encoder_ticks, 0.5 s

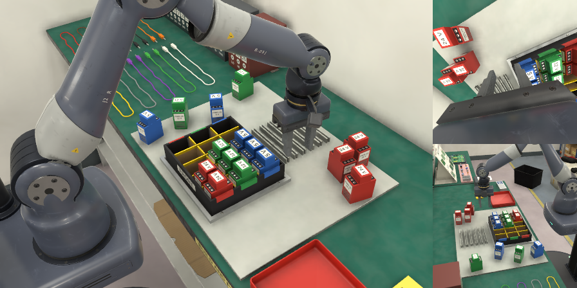R joints 10 43 78 1 60 87, 553 -80 130, -1 1 -100, -99 11 1, 43. Torso joints 511. Base. Camera 81 -622 756, 34 68 -65, 86 -50 -7
2156,2540,2931,2054,2726,3034,43,511,0,0,2048

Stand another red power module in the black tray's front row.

2241,2697,2640,2052,2860,3010,43,511,0,0,2048
